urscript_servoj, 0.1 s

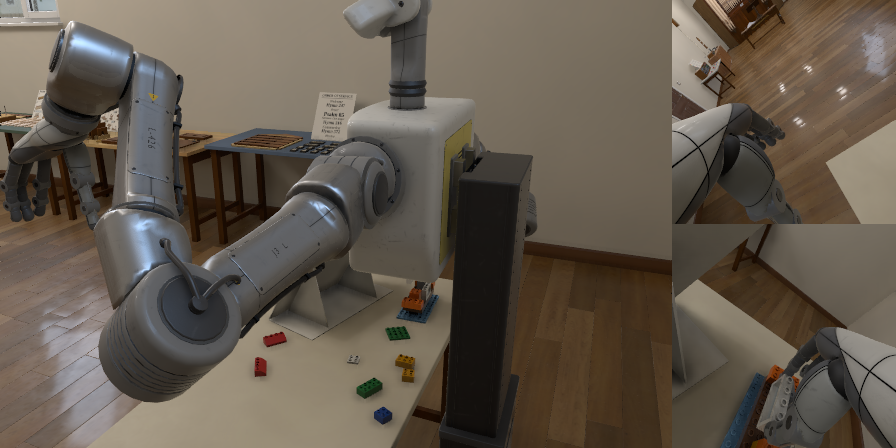R joints -33 41 2 106 2 -77 102, 225 -663 136, 0 0 -100, -4 -100 0, 38, tips 13 14 134, 16 87 135, 7 49 68, -11 47 60. L joints -3 83 48 139 93 -99 44, 402 449 667, 0 0 -100, -100 0 0, 104, tips 9 10 133, 25 -112 135, 6 -113 135, -11 -113 131. Torso joints 905. Base. Camera -241 974 917, 38 -86 -34, -92 -40 -2
servoj([-0.5761, 0.7159, 0.0427, 1.8548, 0.0407, -1.3391, 1.7807]) # right
rq_move(162) # right
set_thumb([0.013, 0.014, 0.134]) # right
set_index([0.016, 0.087, 0.135]) # right
set_middle([0.007, 0.049, 0.068]) # right
set_ring([-0.011, 0.047, 0.060]) # right
servoj([-0.0520, 1.4452, 0.8358, 2.4333, 1.6175, -1.7229, 0.7685]) # left
rq_move(0) # left
set_thumb([0.009, 0.010, 0.133]) # left
set_index([0.025, -0.112, 0.135]) # left
set_middle([0.006, -0.113, 0.135]) # left
set_ring([-0.011, -0.113, 0.131]) # left
set_torso([0.905])
set_base([0.000, 0.000, 0.0000])

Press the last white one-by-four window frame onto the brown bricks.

servoj([-0.5800, 0.7101, 0.0349, 1.8531, 0.0209, -1.3299, 1.7838]) # right
rq_move(200) # right
set_thumb([0.014, 0.043, 0.128]) # right
set_index([0.019, 0.058, 0.129]) # right
set_middle([0.007, 0.048, 0.068]) # right
set_base([0.000, 0.000, 0.0003])
